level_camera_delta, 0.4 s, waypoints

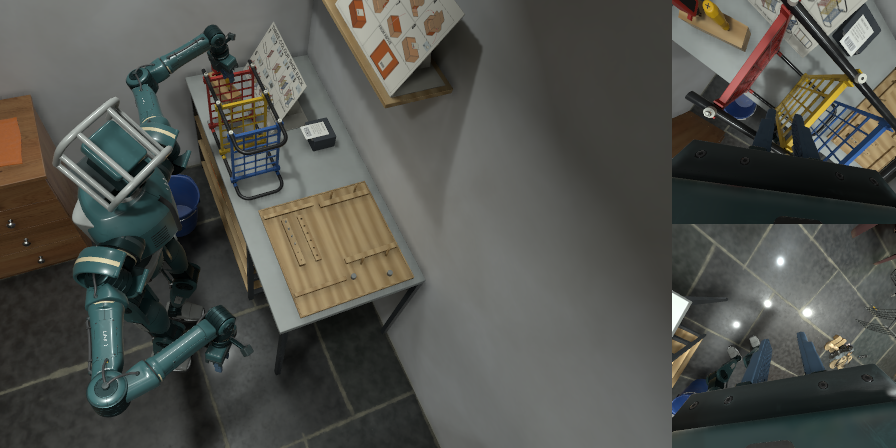R -121 1488 376, -1 96 -27, -28 -26 -93, 36. L -215 1467 1468, 18 98 7, 78 -10 -62, 24. Base. Camera 1854, 12 86 50, 99 -14 0

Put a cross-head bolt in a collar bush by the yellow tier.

R500500500 L636495425492515489500 B500500500
